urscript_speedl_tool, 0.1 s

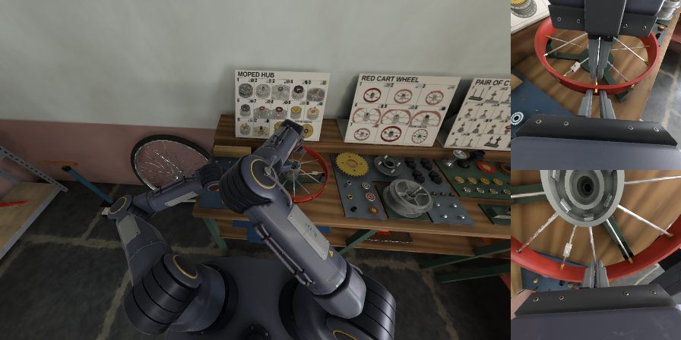R 60 598 427, -25 96 -13, 43 -1 -90, 2. L 14 606 403, 67 66 33, 44 0 -90, 13. Base. Head 5 52. Camera 679, 0 79 61, 100 0 0

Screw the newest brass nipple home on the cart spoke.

speedl(in_tool([0.000, 0.000, 0.000, 0.00, 0.00, 0.00]), a=5) # right
rq_move(255) # right
speedl(in_tool([-0.004, -0.034, 0.011, 0.00, 0.00, 0.00]), a=5) # left
rq_move(225) # left
set_base([0.000, 0.000, 0.00])
set_head([0.00, 0.00])
